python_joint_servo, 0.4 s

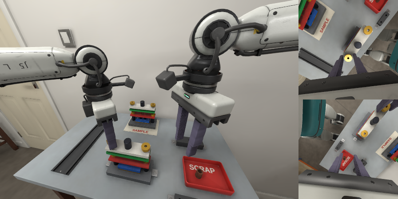R joints 151 39 -121 118 -45 83 148, 331 -163 193, 0 0 -100, 100 9 0, 44. L joints 119 21 -99 93 -63 91 0, 428 56 152, 0 0 -100, -95 -32 0, 40. Torso joints 234. Base. Camera 160 -20 433, 87 -20 -45, -22 -98 0
right.servo_j([2.638, 0.682, -2.117, 2.056, -0.778, 1.447, 2.576])
right.gripper.move(0.044)
left.servo_j([2.069, 0.365, -1.719, 1.631, -1.105, 1.582, -0.007])
left.gripper.move(0.040)
torso.move(0.234)
base.move(0.000, 0.000, 0.000)

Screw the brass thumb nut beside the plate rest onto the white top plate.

right.servo_j([2.638, 0.683, -2.118, 2.058, -0.779, 1.445, 2.577])
left.servo_j([2.173, 0.344, -1.851, 1.633, -1.010, 1.493, 0.854])
